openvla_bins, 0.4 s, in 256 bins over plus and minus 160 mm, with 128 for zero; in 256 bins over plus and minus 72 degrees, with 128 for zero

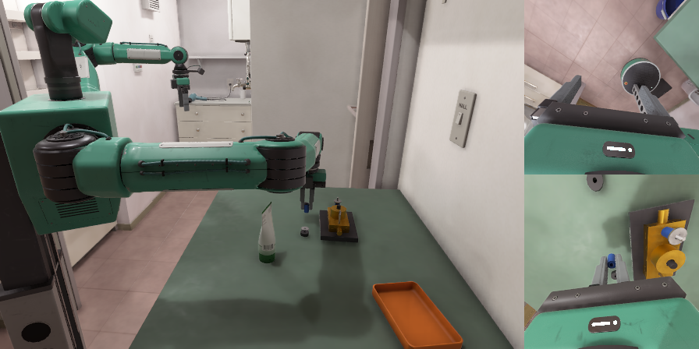R 145 101 1061, 1 94 34, 99 4 -14, 15. L -341 -299 1422, 1 93 36, 38 33 -86, 110. Base. Camera 1546, -1 -93 -36

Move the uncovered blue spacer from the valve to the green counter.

127 156 140 128 128 128 23 128 128 128 128 128 128 255 128 128 128
